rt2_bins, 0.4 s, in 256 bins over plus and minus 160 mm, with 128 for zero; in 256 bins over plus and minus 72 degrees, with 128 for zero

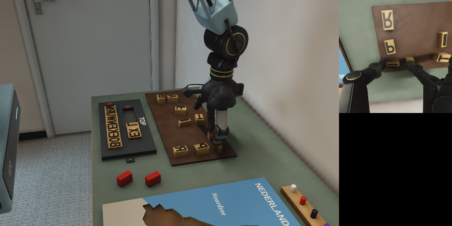R 677 105 62, 1 5 -100, 26 97 5, 43, tips 0 -34 176, 30 124 157, 0 32 178, -30 124 157. Camera 285 -516 536, 32 81 -50, 93 -37 1

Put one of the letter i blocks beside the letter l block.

0 135 122 123 129 128 126 183 128 128 128 128 128 128 128 128 128 128 128 128
